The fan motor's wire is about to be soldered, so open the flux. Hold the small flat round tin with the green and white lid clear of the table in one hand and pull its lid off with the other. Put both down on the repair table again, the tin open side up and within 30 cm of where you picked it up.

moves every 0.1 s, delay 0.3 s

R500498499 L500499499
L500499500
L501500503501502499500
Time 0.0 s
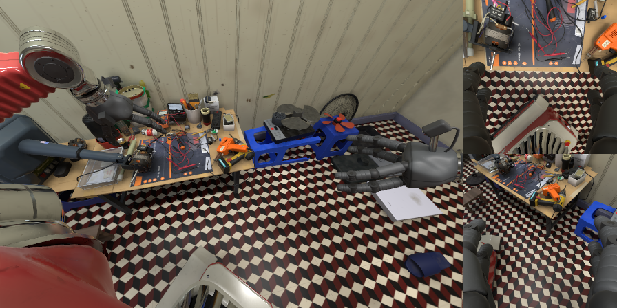C551 R571578307430553548558504581126t518426647i518574647m482574647r482426647e613590210 L427584340507596527596487523126t518574647i518426647m482426647r482574647e358552280

R499499500 L503501507502504498500
L505503512502507496500e501508500
L507505517504510495500e503512501
L508507522506512494500e503513500
L509508526508514494500e503513500
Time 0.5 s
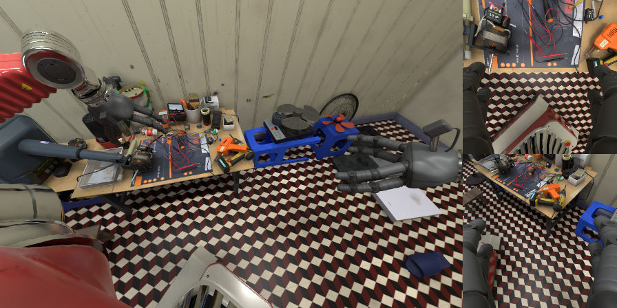C551 R571578307430553548558504581126t518426647i518574647m482574647r482426647e613590210 L428585341509596527597485520126t518574647i518426647m482426647r482574647e358552280

L509510529509515494500e504516501
L510512532511516495500e506519503
L510512533514517495500e507519502
L510513535516518496500e507519502
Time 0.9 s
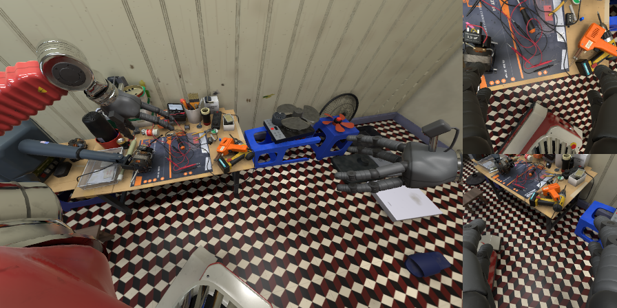C551 R570578307430553548558504581126t518426647i518574647m482574647r482426647e613590210 L432588351522592532597477501126t518574647i518426647m482426647r482574647e360557281

L510515535517517498500e508520503
L510515534517516499500e509521504
L509514531517515500500e509518505
L509514528517513502500e508516504
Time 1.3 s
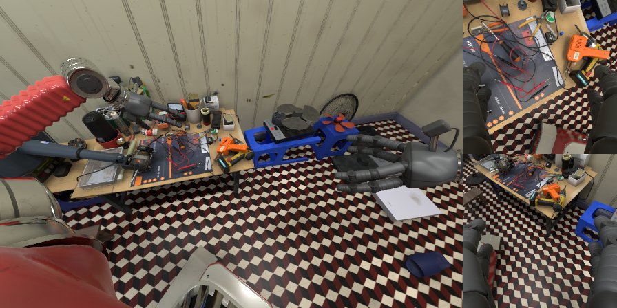C550 R570578307430553548558504581126t518426647i518574647m482574647r482426647e613590210 L437594366537584540592473473126t518574647i518426647m482426647r482574647e362564282

L508513525516512502500e508515504
L507511521515510502500e508514503
L506509516512508503500e507511503
L506506512510506503500e506509503
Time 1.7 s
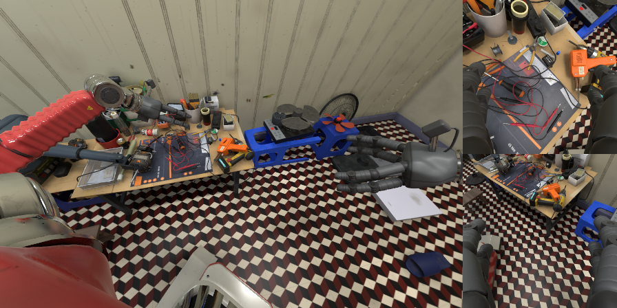C551 R570578307430553548558504581126t518426647i518574647m482574647r482426647e613590210 L441601380546573550583483447126t518574647i518426647m482426647r482574647e366571285

L504504508507504502500e504506502
L502502504
L500499501501501500500
hold
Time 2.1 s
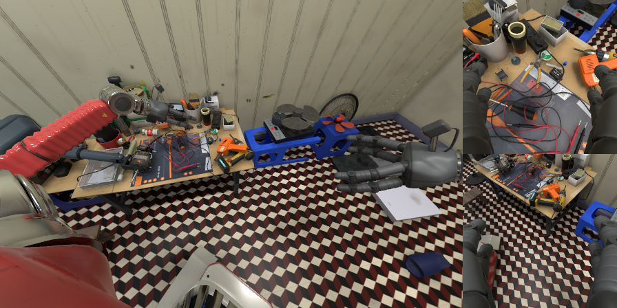C551 R571578307430553548558504581126t518426647i518574647m482574647r482426647e613590210 L444605388550566556576497435126t518574647i518426647m482426647r482574647e369576287

hold
hold
hold
L500497499
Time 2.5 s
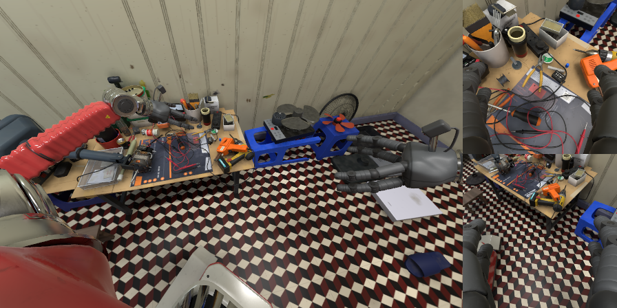C551 R570578307430553547558504581126t518426647i518574647m482574647r482426647e613590210 L445606389551565557574500433126t518574647i518426647m482426647r482574647e369576288

hold
hold
hold
R500508502505501505500t500502500i500498500m500498500r500502500 L501505502t500498500i500503500m500503500r500497500
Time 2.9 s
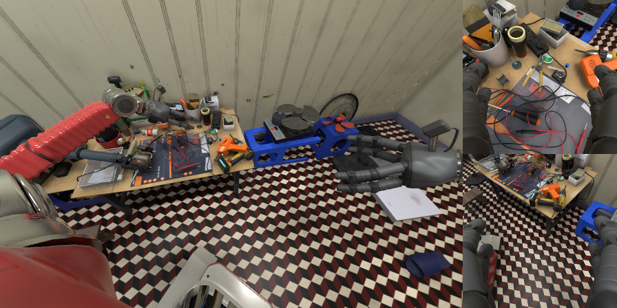C551 R570578307430553547558504581126t518426647i518574647m482574647r482426647e613590210 L445606389551565557575500433126t518574647i518426647m482426647r482574647e369576288

R501517505510502510500t500506500i500494500m500494500r500506500 L503512506t500494500i500506500m500506500r500494500
R501522506511502512500t500509500i500491500m500491500r500509500 L505516508t500491500i500509500m500509500r500491500
R501522507512502512500t500510500i500490500m500490500r500510500 L505516508t500490500i500510500m500510500r500490500
R500522507512502512500t500509500i500490500m500490500r500510500 L505518508t500490500i500510500m500510500r500490500
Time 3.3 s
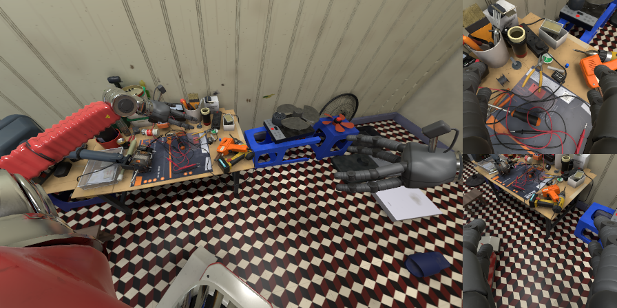C551 R570579308429550549558503581126t518427647i518573647m482573647r482427647e612592209 L445606389551565557575500433126t518574647i518427647m482427647r482573647e370576288

R501522507512503512500t500507500i500490500m500490500r500510500 L506520510t500493500i500510500m500510500r500490500
R500521506512503512500t500506500i500489500m500489500r500511500 L506521510t500494500i500511500m500511500r500489500
R500522506511502512500t500505500i500489500m500489500r500511500 L506520509501500500500t500495500i500511500m500511500r500489500
R500522507511502512500t500506500i500489500m500489500r500511500 L506518508t500494500i500511500m500511500r500489500
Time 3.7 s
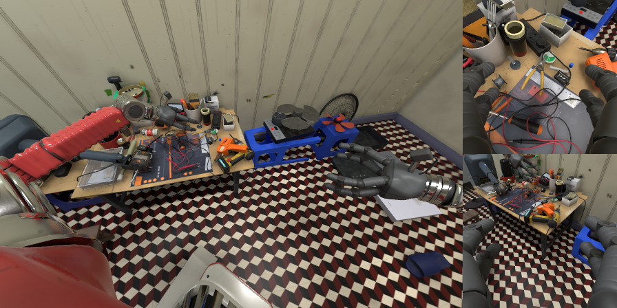C551 R571588311423527558560500580106t518439647i518561647m482561647r482439647e602603203 L448615393551565557575500433106t518561647i518439647m482439647r482561647e372578291

R500522507511503512500t500507500i500489500m500489500r500511500 L506517508t500493500i500511500m500511500r500489500
R499522507512503512500t500508500i500489500m500489500r500511500 L504516508t500492500i500511500m500511500r500489500
R500521507512502512500t500508500i500489500m500489500r500511500 L504514507t500492500i500512500m500512500r500488500
R500522508512502512500t500509500i500489500m500489500r500512500 L504513506t500491500i500512500m500512500r500488500
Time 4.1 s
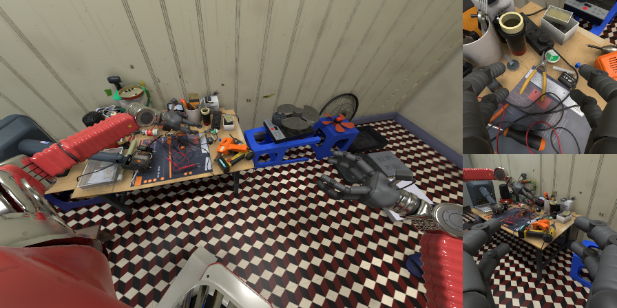C551 R571597315423503563563498577086t518446647i518548647m482548647r482452647e589613202 L451624397551564557574500433086t518554647i518452647m482452647r482548647e376581295

R500520507510502511500t500509500i500488500m500488500r500512500 L503511505t500491500i500512500m500512500r500488500
R499511504506501507500t500509500i500495500m500495500r500505500 L502506503t500491500i500512500m500512500r500488500
R499502501t500509500i500494500m500494500r500505500 Lt500491500i500507500m500507500r500493500
Rt500510500 Lt500490500i500506500m500506500r500494500
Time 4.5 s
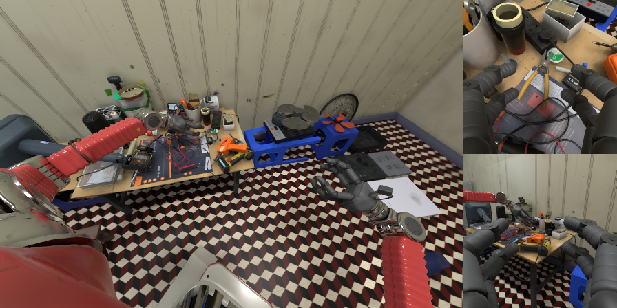C551 R572607318427477564566497575063t518456647i518535647m482535647r482465647e577618207 L453631400551564557574500433062t518544647i518465647m482465647r482535647e380584297

Rt500506500 Lt500489500i500504500m500504500r500496500
Rt500506500 Lt500489500
Lt500494498i500511497m500511497r500489497
R500498499 Lt500499500i500501500m500501500r500499500
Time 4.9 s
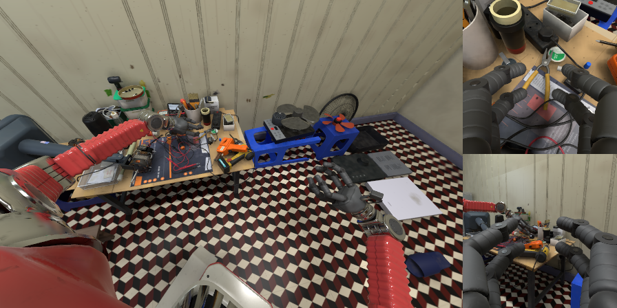C551 R571610319429469563567497574043t518468647i518528647m482528647r482472647e574618210 L453633401551564557575500433040t518532647i518476647m482476647r482524647e381586298

R500497499 Lt500498500i500501500m500501500r500499500
Li500496501m500496501r500504501
Lt500498500
hold
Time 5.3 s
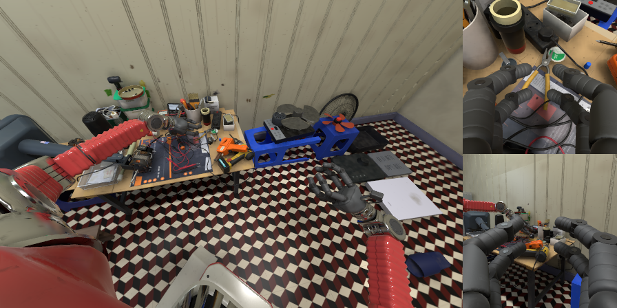C551 R571610319429470563567497574037t518473647i518526647m482526647r482473647e574618210 L453633401551564557575500433023t518522646i518483646m482483646r482517646e381586298

hold
L510503504i500499500
L521509509
L523514510500499500500
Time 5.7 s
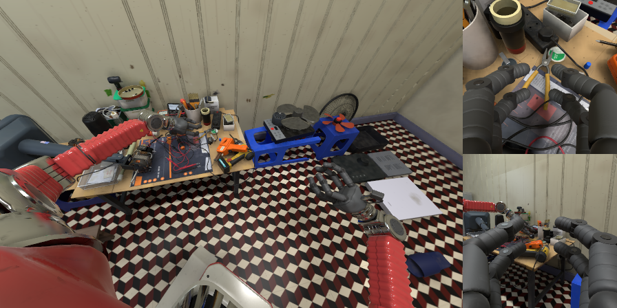C551 R571610319429470564567497574036t518474647i518526647m482526647r482473647e574618210 L453633401551564557575500433025t518521647i518480647m482480647r482520647e381586298

L518514508e522518506
L511514504
L505513501
L500506500
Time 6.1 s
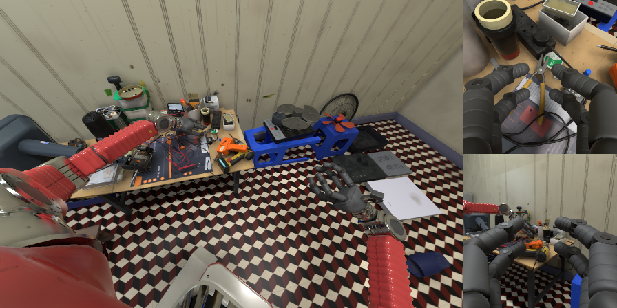C551 R571610319429470564567497574036t518474647i518526647m482526647r482473647e574618210 L460637404551564557575500434026t518521647i518479647m482480647r482520647e387590301

hold
hold
hold
L500499500
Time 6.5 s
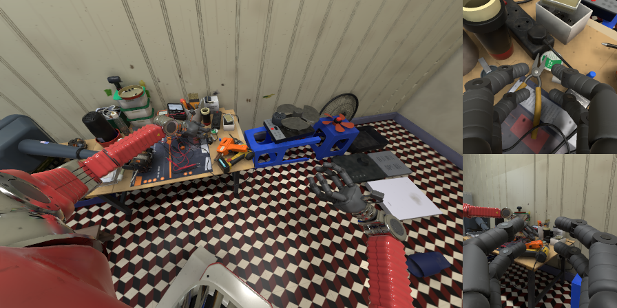C551 R571610319429470564567497574036t518474647i518526647m482526647r482473647e574618210 L463642406551564558575500434026t518521647i518479647m482480647r482520647e392594301

L500501500
L500503500
L500504500
L500503500
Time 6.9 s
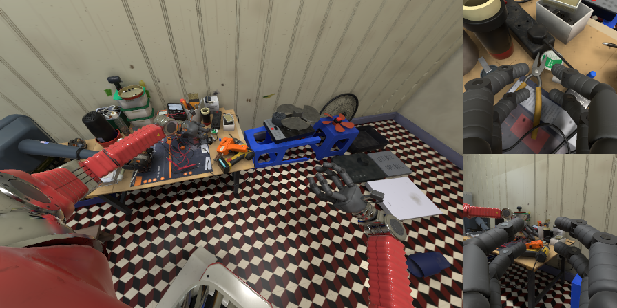C551 R571610319429470563567497574036t518474647i518526647m482526647r482473647e574618210 L463642406551564558575500434026t518521647i518479647m482480647r482520647e392594301

L500503499
L500504499m500499500r500501500
L499505500
L500498500m500498501
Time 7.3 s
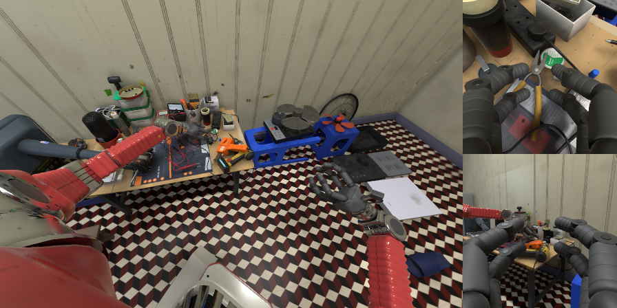C551 R571610319429470563567497574036t518474647i518526647m482526647r482473647e574618210 L463644406551564558575500434026t518521647i518479647m482480646r482520646e392595301

hold
L500498499m500497501
Lm500497501
hold
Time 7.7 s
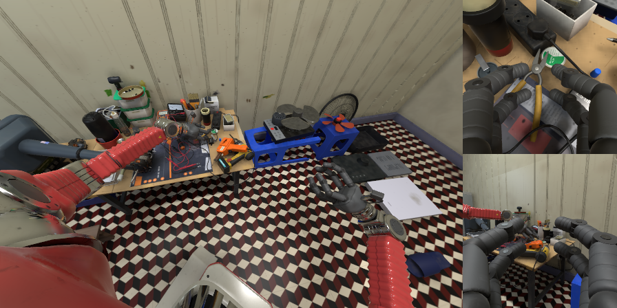C551 R572609316429470564568497573036t518474647i518526647m482526647r482473647e574617207 L464644403551564558575501433026t518521647i518479647m482481646r482521646e393594299

hold
Lt500497500i500503500m500502500r500498500
Lt500495500i500505500m500505500r500495500
Lt500495500
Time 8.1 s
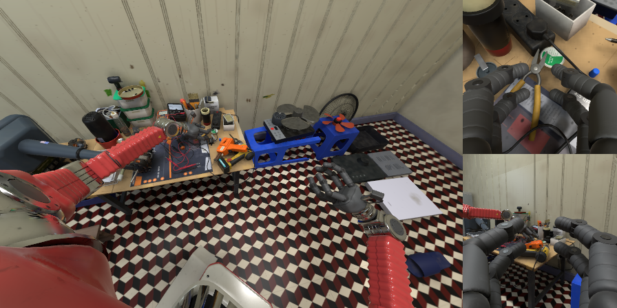C551 R571610319429470563567497574036t518474647i518526647m482526647r482473647e574618210 L463645406551564558575500434026t518521647i518479647m482479647r482521646e392595301

Lt500495500i500505500m500505500r500495500
Lt500495500i500505500m500505500r500495500
Lt500495500i500505500m500505500r500495500
Li500505500m500505500r500495500
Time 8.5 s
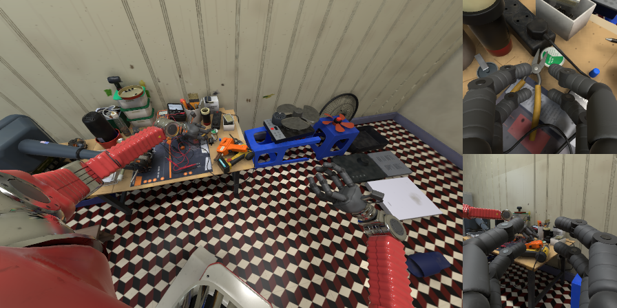C551 R571610319429470563567497574036t518474647i518526647m482526647r482473647e574618210 L463645406551564558575500434019t518517647i518482647m482481647r482519647e392595301

Lt500497499i500505498m500506498r500495498
Lt500492497i500512495m500513495r500488495
Lt500489495i500515493m500517492r500485493
L499498499t500493496i500511495m500514493r500488494
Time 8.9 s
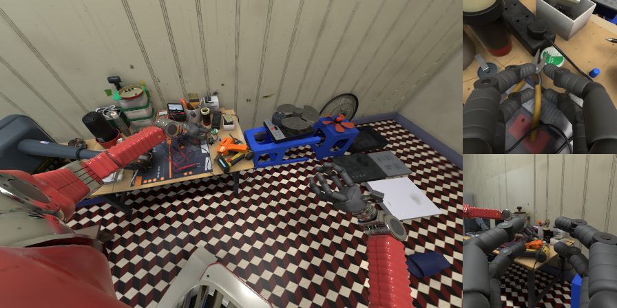C551 R571610319429470563567497574036t518474647i518526647m482526647r482473647e574618210 L463645406550564558575500434006t518511647i518488647m482486647r482512647e392595301

L497498498t500504502i500495503m500500501r500501502
L495498496t500504502i500495503m500500501
L492498493m500501501
L490498492
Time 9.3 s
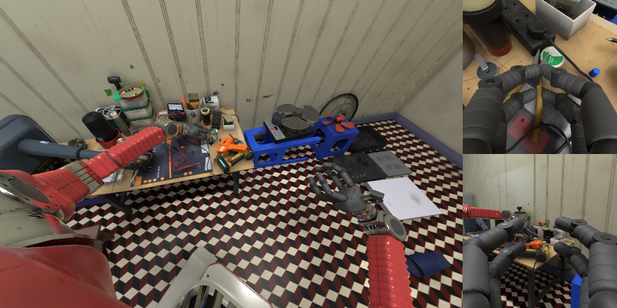C551 R571610319429470563567497574036t518474647i518526647m482526647r482473647e574618210 L463645406551564558575500434000t518506645i518495644m482490646r482509645e392595301

L490499491
L490499491r500498499
L491499492
L493499495t500503500i500498500m500499500r500500499
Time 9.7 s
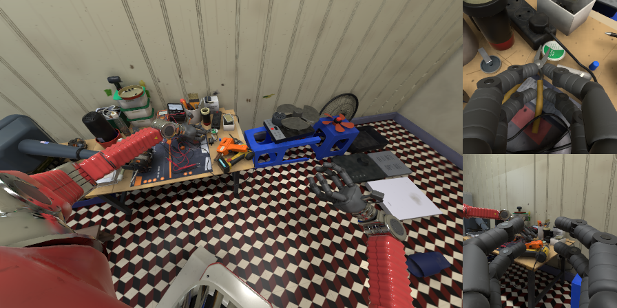C551 R571610319429470563567497574036t518474647i518526647m482526647r482473647e574618210 L460645404551564558575500434003t518510647i518490647m482489647r482512648e389593299

L497498497t500506500i500494500m500495499r500504499
L499496499t500509500i500491500m500490499r500509499
L500493500t500510500i500489500m500486499r500512499
L500489500t500511500i500488500m500487500r500512500
